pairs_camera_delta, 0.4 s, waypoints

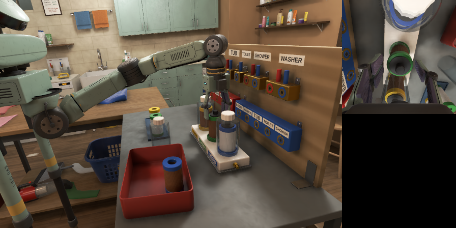R 172 -4 776, 8 93 36, -95 18 -25, 68. Base. Camera 435, -9 -93 -35

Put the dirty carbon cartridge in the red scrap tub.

position x=+1 y=+7 z=+3 | base forward=+0 left=+0 turn_left=+0.0
